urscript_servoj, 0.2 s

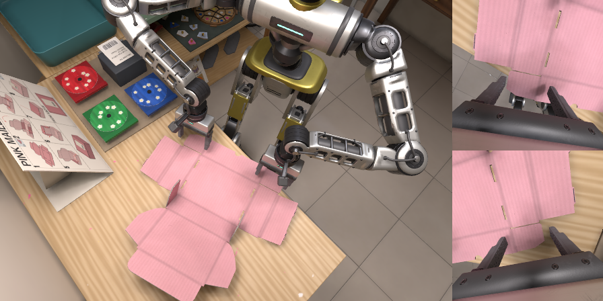R joints 95 42 -118 121 69 -64 85, 382 -146 38, 17 4 -98, 0 -100 -4, 87. L joints 57 43 -75 121 57 -90 73, 380 134 37, 17 -3 -99, -1 -100 3, 86. Torso joints 415. Base. Camera 769 105 920, -41 -14 -90, -46 89 7
servoj([1.6564, 0.7395, -2.0609, 2.1196, 1.2062, -1.1124, 1.4833]) # right
rq_move(54) # right
servoj([0.9956, 0.7495, -1.3094, 2.1074, 0.9878, -1.5758, 1.2750]) # left
rq_move(57) # left
set_torso([0.415])
set_base([0.000, 0.000, 0.0000])

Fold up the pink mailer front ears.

servoj([1.5928, 0.7096, -2.0761, 2.0789, 1.1425, -1.0826, 1.5065]) # right
servoj([0.9508, 0.7547, -1.3343, 2.0716, 0.9368, -1.5219, 1.2537]) # left
set_base([0.000, 0.000, 0.0004])
